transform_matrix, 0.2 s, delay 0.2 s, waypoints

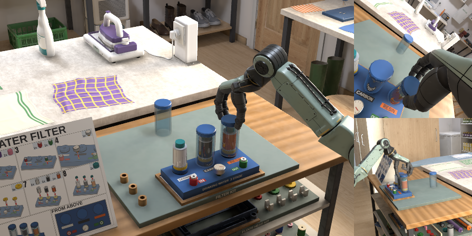R 495 159 179, 1 1 -100, 100 -1 1, 50, tips 18 22 149, 31 91 150, 8 92 150, -14 52 67. Base. Camera -565 955 927, 75 -44 -49, -50 -87 0
matrix: 0.012 1.000 0.008 0.495 1.000 -0.012 0.013 0.159 0.013 0.007 -1.000 0.179; gripper: 0.050; thumb: 0.018 0.022 0.149; index: 0.031 0.091 0.150; middle: 0.008 0.092 0.150; ring: -0.014 0.052 0.067
base: 0.000 0.000 0.000

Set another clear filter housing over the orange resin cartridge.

matrix: 0.572 0.821 0.003 0.496 0.820 -0.572 0.006 0.160 0.007 -0.001 -1.000 0.179; gripper: 0.036; thumb: 0.021 0.041 0.146; index: 0.030 0.082 0.149; middle: 0.008 0.082 0.148
base: 0.000 0.000 0.001
